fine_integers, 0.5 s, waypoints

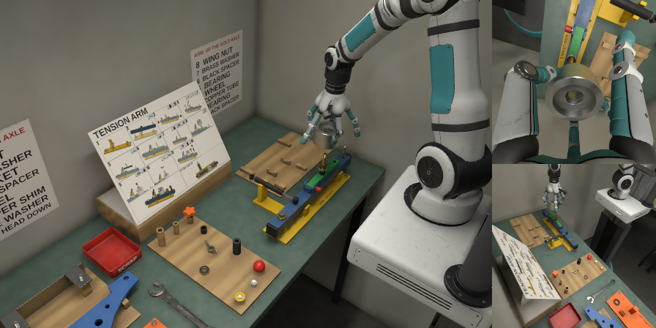R 457 -228 237, 0 -1 -100, 80 -60 1, 81, tips 0 -48 146, 95 -31 143, 29 40 146, -28 40 146, -89 -29 145. Base. Camera -17 802 953, 49 -62 -61, -78 -63 2
45674,-22792,23704,27981,14093,18,8077,0,-4755,14609,9501,-3058,14321,2854,3964,14637,-2848,3958,14645,-8869,-2876,14491,0,0,0

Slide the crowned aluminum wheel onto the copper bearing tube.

44192,-20644,22654,28134,13950,-20,6676,0,-1567,13431,10034,-3242,13935,1103,1508,13726,-1135,1526,13733,-8880,-2870,14483,-1,-4,0
